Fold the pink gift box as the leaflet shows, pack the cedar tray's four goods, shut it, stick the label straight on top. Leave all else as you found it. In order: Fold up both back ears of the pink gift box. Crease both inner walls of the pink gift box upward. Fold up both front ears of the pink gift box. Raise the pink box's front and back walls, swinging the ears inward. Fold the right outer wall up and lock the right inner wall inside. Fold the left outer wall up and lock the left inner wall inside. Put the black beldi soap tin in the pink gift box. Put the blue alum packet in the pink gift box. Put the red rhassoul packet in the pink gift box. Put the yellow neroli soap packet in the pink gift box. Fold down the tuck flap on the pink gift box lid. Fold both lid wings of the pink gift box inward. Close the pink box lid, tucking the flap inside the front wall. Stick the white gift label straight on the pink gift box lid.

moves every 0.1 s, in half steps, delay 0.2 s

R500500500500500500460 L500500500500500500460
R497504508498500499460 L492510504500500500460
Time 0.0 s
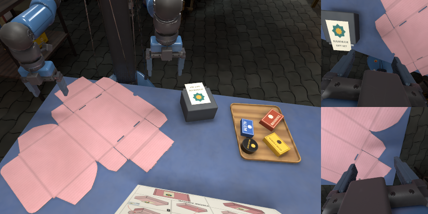C550 R399626376500600500400500494094e387573454 L504607384500600500400500494094e493572459

R492512519497500501460 L482526510497500501460
R485522533494500501500 L467550517496500499500
R480530544493500500460 L456570524496500499460
R481530543493500500460 L448580528493500500460
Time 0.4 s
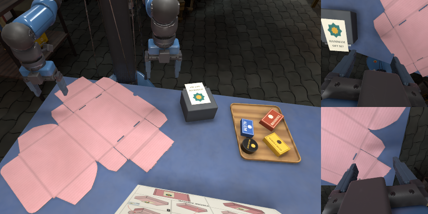C550 R397629379500600498400500494075e385576460 L500613385500600498400500494074e491575463

R485522533494500498460 L448582528493500500460
R491514521496500499460 L456572524496500499460
R497506508498500499469 L467554517496500499469
R500502500500500500500 L480532508
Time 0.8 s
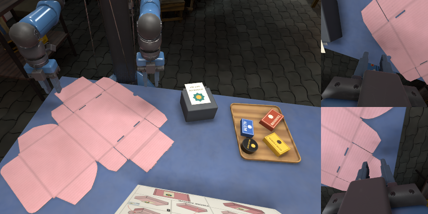C550 R393634387500600493400500494017e383581470 L488630391501600494400500494017e487580474

L492512504
hold
hold
L500498500
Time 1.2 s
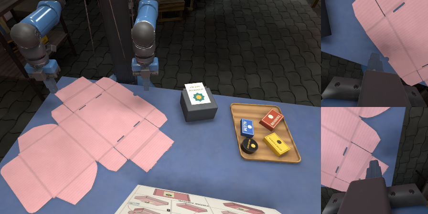C550 R394635387500600493400500494000e383581470 L486635392501600493400500494000e486581476

hold
hold
B502505495
B504513487
B507522479
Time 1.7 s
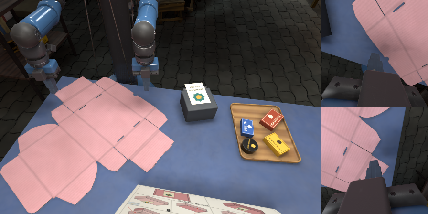C550 R393635387500600493400500494000e384581470 L486635392501600493400500494000e487581476

B510530471
B513538464
B515545457
R503500499 B517550451
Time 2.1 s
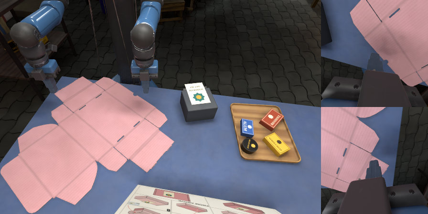C550 R394635387500600493400500502000e392581471 L486634386500600493400501502000e495581468

B519554446
B521557443
B522560440
B523562438
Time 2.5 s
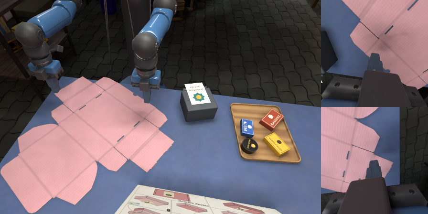C550 R396635388499600493402500517000e408581471 L487634372499600493402500517000e509581450

B523564437
B523563437
B523561439
B522559442
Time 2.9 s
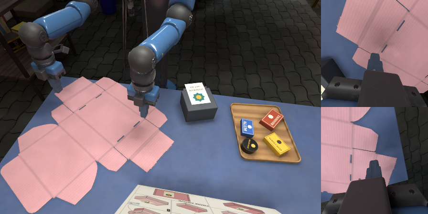C550 R398635387497600493407500536000e426581467 L485635354498600493407500536000e521581427

B519555446
B517550450
B515544456
B513538462
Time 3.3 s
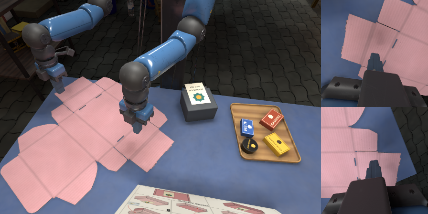C550 R400635386496600494415500552000e441581460 L479635338497600494415500552000e528581405

B510531469
B508523477
B505515486
B502507494
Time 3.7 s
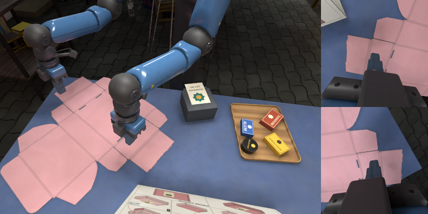C550 R401635386496600495421500561000e449581455 L474635329496600495421500561000e530581392

hold
hold
R494504501 L499504497
R488512497501500498500 L497512486501500498500
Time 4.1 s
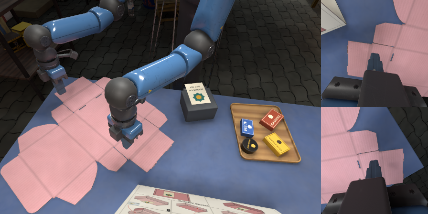C550 R401635386496600495422500563000e450581455 L474635328496600495422500562000e530581390

R476524493504500498500 L496524473504500498500
R463536490505500496500 L495536461505502496500
R453546488506502494500 L491546451505502496500
R449552490506502494500 L490550450505502496500
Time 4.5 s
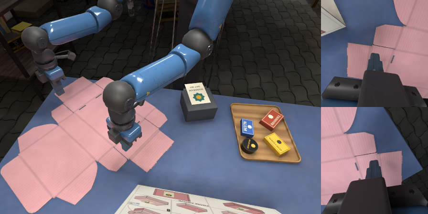C550 R397639385497600496422500563000e445579451 L473639324497600496422500563000e527578385

R466546494 L493544467
R487536498 L498534489501500498500
R499524502 L503526499
R502516501 L502518501
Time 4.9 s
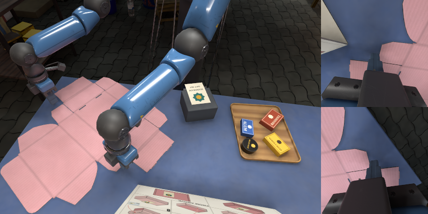C550 R389650383500600500423500563000e438573444 L471649315500600500423500564000e521572375

R506508499 L497508505
R509502494 L491502506
R510500492 L490500508
R508500491 L490498508
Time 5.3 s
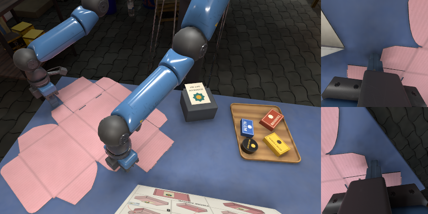C550 R389653383500600500423500563000e438573443 L471653316500600500423500563000e520572375

R506496494 L494494506
R505490496 L495488504
R506480494 L494480506
R508472496 L493472507
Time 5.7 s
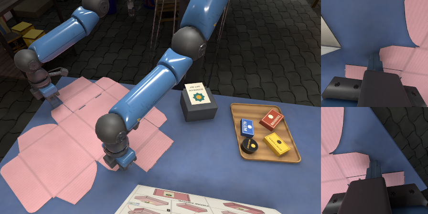C550 R390652382499600500423500563000e438573443 L470652316501600499423501563000e520572376

R512468493 L492468509
R514466490 L490466512
R516466487 L486468514
R515474488498500496500 L487476513502500504500
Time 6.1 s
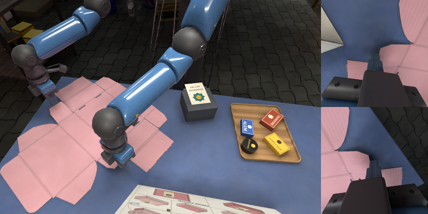C550 R391646381499600500423499563000e440574444 L469646317501600499423501563000e520573377

R500496500494500491500 L500496500508500510500
R485520512488500485500 L515520488513500516500
R480534516484500480500 L518534483517500518500
R485538512483500479500 L514540486516500520500
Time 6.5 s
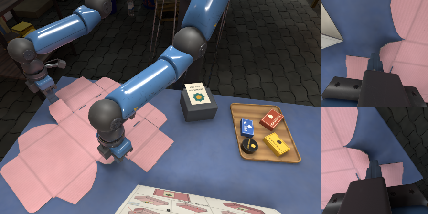C550 R392643381504600497423505563000e438574445 L468643318496600503423495563000e522573377

R494534506483500482500 L506534494516500520500
R503522499485500483500 L498522503515500517500
R510504492 L492502509508500510500
R515488488497500498500 L488488514502500504500
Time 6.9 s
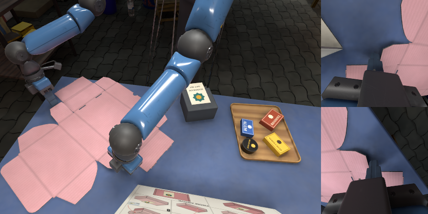C550 R389651383519597485425524562000e432572446 L470651316482597515425476561000e524571370

R518474488497500498500 L486476514502500504500
R520464484494500494500 L481466518504500505500
R529460478 L472460525
R539462470 L462462532
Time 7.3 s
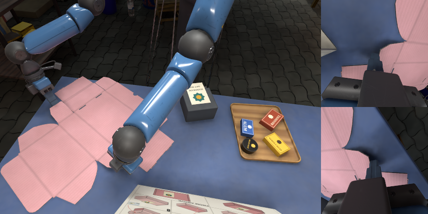C550 R392647380522596481426529561000e434573447 L468647318477596518426471560000e524572372

R547468462502500501500 L455468540501502498500
R548470457506500506500 L452472540496500495500
R552484458509500508500 L449484545492500490500
R555500457509500511500 L448500547491500489500
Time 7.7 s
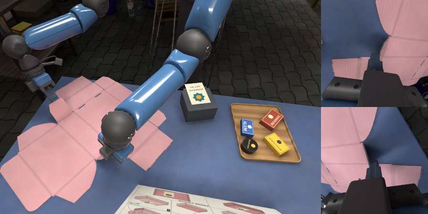C550 R400639373522596481426529560000e439574445 L460639325478596518426472561000e522574377

R551518459508500510500 L451518542492500490500
R544534462506500509500 L457534536494500491500
R533544472506500506500 L465546527494500494500
R522546481504500505500 L476548518494500494500
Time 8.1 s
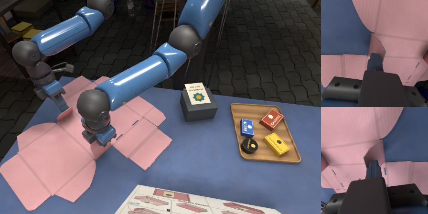C550 R412641364514598488424519562000e444573439 L448640334486598512424482562000e514572381

R512538489502500504500 L488538511
R508526496 L496526507
R502506501 L499506502
R499488504 L504486498
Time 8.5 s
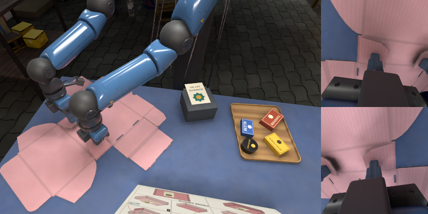C550 R416650360511599491423514563000e445570434 L444650338490599509423486563000e510570381

R490470508 L510470492
R481456514 L517456485
R472454525 L528452475
R461458534 L540460469
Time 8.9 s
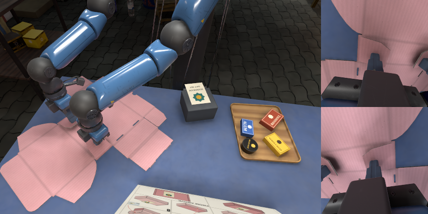C550 R415645362511599491423514562000e445572437 L445645337489599509423486563000e513571381

R450474544 L552474458
R444490549 L558488452
R458496542503500502500 L548496467498500496500
R478496533506500506500 L537496484494500494500
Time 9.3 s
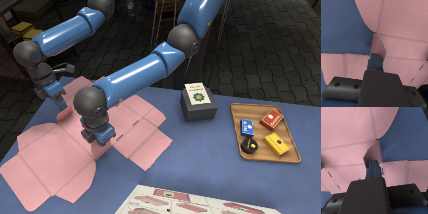C550 R405638370511599491423514562000e442574443 L455638329489599509423486563000e519573379

R478496548509500511500 L551496488491500489500
R473498571512500515500 L574498486488500485500
R473506588509500511500 L590504487491500489500
R477514597507500507500 L600514494493500493500
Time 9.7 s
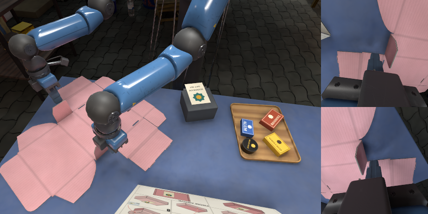C550 R398637380505600496423507563000e443577448 L467637324495600504423494563000e524577382

R482522600 L604522499
R484526600 L602526502
R487526589 L592526503
R488522576 L577522503
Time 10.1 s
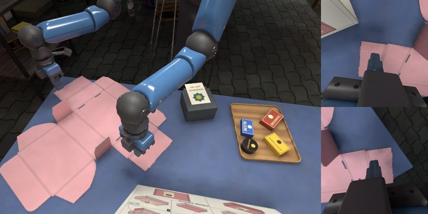C550 R393641402500600500422500563000e449583462 L489641323500600499423500563000e536583390

R491514554 L554514502
R496508531 L531508501
R498504513 L514504500
hold
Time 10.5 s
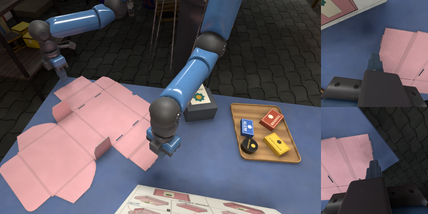C550 R391645417500600500422501563000e452585468 L504645324500600499423500563000e542585395

R500500500
hold
hold
R500500500
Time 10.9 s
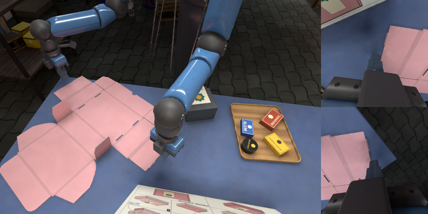C550 R391646418500600500422500563000e452585468 L505645324500600499423500563000e542585395

hold
L499500497
hold
L500498500
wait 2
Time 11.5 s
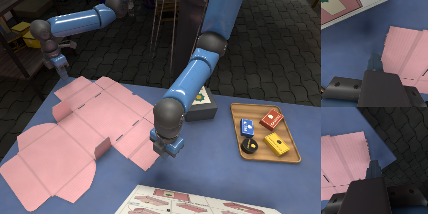C550 R391646418500600500422500563000e452585468 L505645324500600499423500563000e542585395

R498506503 L496506502
R497514505 L493514503
R494522506500502500500 L493522503
R494528506 L493528503
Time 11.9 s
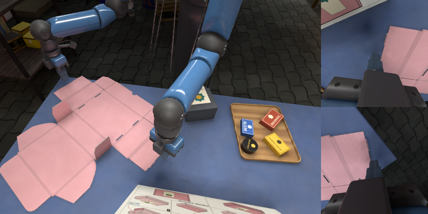C550 R390647418500600500422500563000e452585468 L504646324500600499423500563000e542585395

R498524503 L496526502500502500500
R500516500 L499518502
R505508496 L497508505
R509502494 L493502507
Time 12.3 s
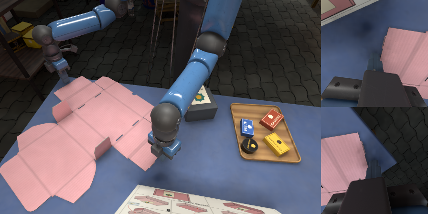C550 R389652419500600500423500564000e451585468 L503652324500600500423500564000e541585394

R510502492 L490500508
R510500492 L491498506
R507498493 L495494504
R505492496 L496490502
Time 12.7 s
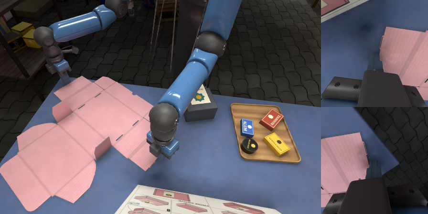C550 R391653418500600500423500564000e452585468 L501652326500600499423500564000e541585395

R507482497 L495482504
R508472496500500500500 L494474506500500500500
R511464491506500509500 L491464511492500490500
R516458487514500519500 L486458514485500483500
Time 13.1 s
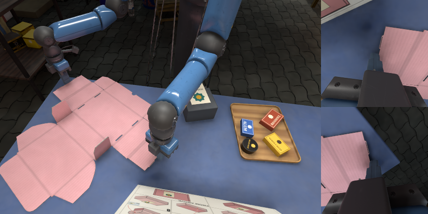C550 R391650417499600501423499564000e453585468 L501649326501600499423501564000e541585395

R524458482517500521500 L478458519484500480500
R526460479517500518500 L475462524484500480500
R528468475515498517500 L472470525485500483500
R524476478512498515500 L476478522488500485500
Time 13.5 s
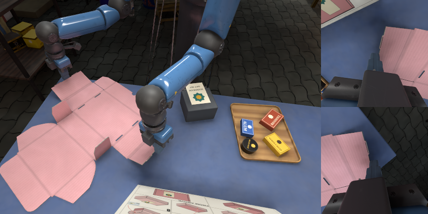C550 R394641415485598512425481563000e456585467 L498640328515598487424520562000e539585398

R510492492502500504500 L490492508498502496500
R490508508494500491500 L510508492509502508500
R473522523486500481500 L528522475515500517500
R463530531479500477500 L538534468519500522500
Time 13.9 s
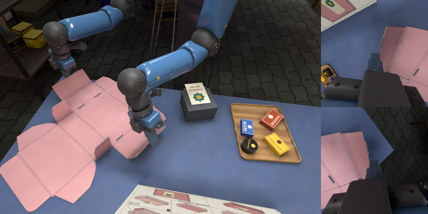C550 R397637413478596518426471561000e457585467 L495636331522596481426529561000e538585399

R467540528476500475500 L535542473523500527500
R475546520478500476500 L525544480521500526500
R489546509487500484500 L511544491512500515500
R500540500 L500540500504500505500
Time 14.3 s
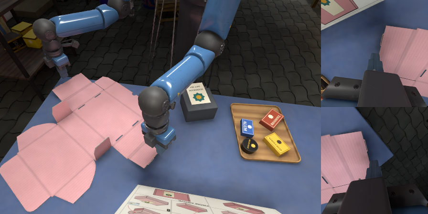C550 R390645418496600503423494564000e452585469 L503644325505600496423506564000e541585395

R510522492 L492522509
R516500487 L484502513
R519476486 L482478517
R522458485 L481458518
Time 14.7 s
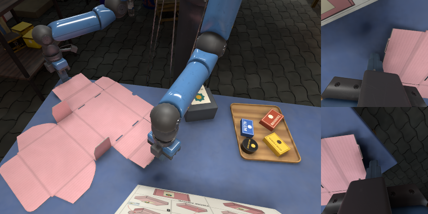C550 R390651418500600500423501564000e452585468 L502651325500600500423500564000e541585395

R525454480 L476454522
R531460475 L471460526
R537466469 L466466530
R542472465 L460472536
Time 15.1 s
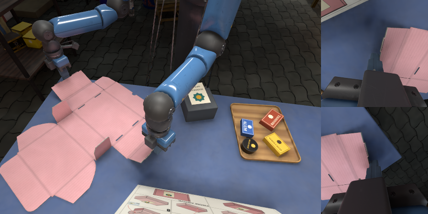C550 R395643414500600500423500564000e454585468 L497642329500600499423501564000e541585397

R548480460 L455480540
R550488456 L451488542
R549498458 L451498542
R544508462 L456508538
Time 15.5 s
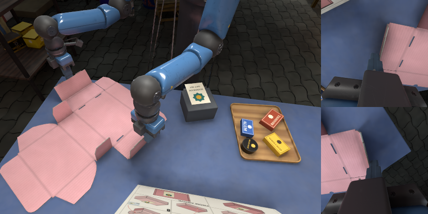C550 R405637406500600500423500564000e456585467 L488637337500600499423501564000e539585398

R538518468 L463518531
R530522477 L472522525
R516516487 L483514515
R504504498 L496502502
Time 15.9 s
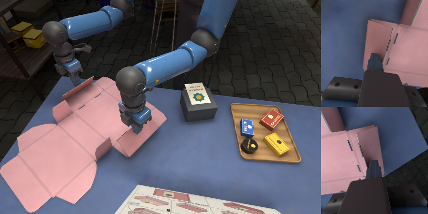C550 R414639399500600500423500564000e458585465 L479639345501600500423501564000e536585400

R487486513 L513486487
R471474526 L530474477
R458474535 L544476467
R450480544 L552482458
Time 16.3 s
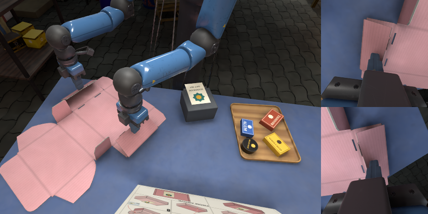C550 R413639400500600500423500564000e457585466 L480638344500600500423500564000e537585399

R448490547 L555490457
R452500547 L555498460
R469508554 L558506478
R493512562 L560512504
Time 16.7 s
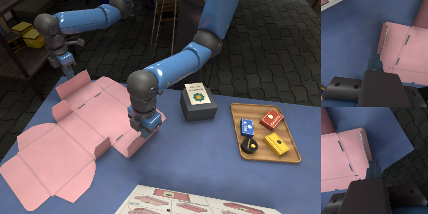C550 R402635409500600499423501564000e455585468 L491635335500600500423500564000e540585398

R524514569 L563514535
R549516571 L563516561
R570520565 L554522579
R577524551 L538526585
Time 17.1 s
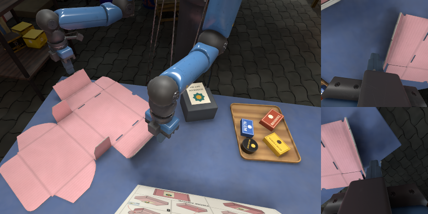C550 R403638423500600499423501564000e464587478 L505638338500600500423500564000e549587408

R571528520 L508526575
R559528491 L483526556
R539522478 L471522533
R521516475 L473516516
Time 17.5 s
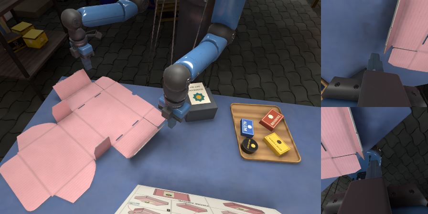C550 R418644431500600499423500564000e475587489 L510643356500600499423501564000e557587420

R510508485 L484508506
hold
hold
hold
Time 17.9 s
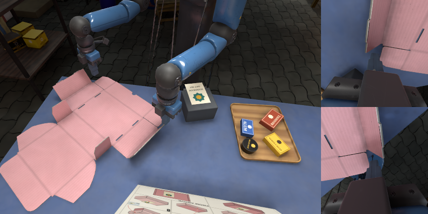C550 R423647427500600500423500564000e474587489 L505646359501600500423501564000e557587420

R497504498 L498506499
R495512497 L497514498
R493520496 L494520498
R495526497 L496526499
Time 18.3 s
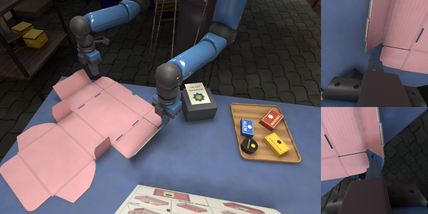C550 R422647427500600500423500564000e474587488 L505647359500600500423500564000e557587419

R498524499 L498522499
R500516500 L500514500
R504506498 L496506502
R509502494 L493502507
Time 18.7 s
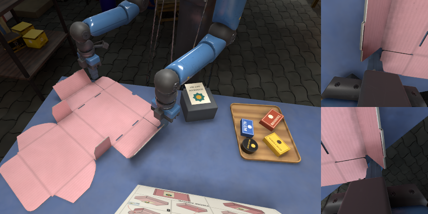C550 R422653427500600500423500564000e473587487 L504652358500600500423500564000e556587419

R511502491 L490500508
R510500492 L490498508
R509496494500498500500 L493494503
R506490494 L496488502
